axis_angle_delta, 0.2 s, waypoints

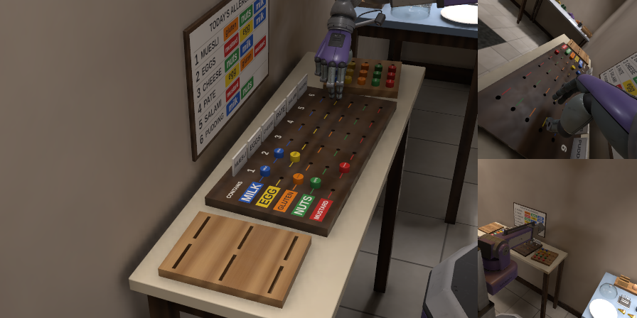R 580 178 66, -1 1 -100, -2 100 1, 38, tips 15 21 122, 24 74 123, 7 74 123, -9 31 79, -18 32 70. Base. Camera 278 1533 742, 32 -78 -54, -93 -37 -2

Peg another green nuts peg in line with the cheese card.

position: -2.3 -10.6 -0.1; rotation: -0.58 0.67 -0.45 0.9; gripper: 3.8; thumb: 0.0 0.1 0.0; index: 0.0 0.0 0.0; middle: 0.0 -0.1 0.0; ring: 0.1 0.0 -0.2; little: 0.0 0.0 0.1
base: 0.0 -0.1 0.0
